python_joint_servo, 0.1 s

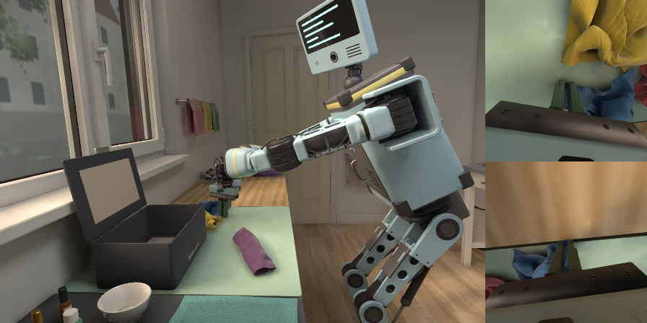R joints 90 14 -67 59 56 -84 -54, 636 -130 15, 11 0 -99, -99 -7 -11, 7. L joints 98 -1 -84 44 69 -76 -58, 631 14 15, 10 -3 -99, 96 -25 11, 8. Torso joints 409. Base. Camera 396 1146 389, 12 -98 -14, -99 -12 -5
right.servo_j([1.564, 0.246, -1.177, 1.025, 0.981, -1.469, -0.947])
right.gripper.move(0.007)
left.servo_j([1.708, -0.018, -1.470, 0.776, 1.211, -1.323, -1.012])
left.gripper.move(0.008)
torso.move(0.409)
base.move(0.000, 0.000, 0.000)

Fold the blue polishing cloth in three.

right.servo_j([1.564, 0.241, -1.177, 1.012, 0.981, -1.463, -0.953])
right.gripper.move(0.012)
left.servo_j([1.707, -0.033, -1.469, 0.744, 1.213, -1.317, -1.029])
left.gripper.move(0.012)
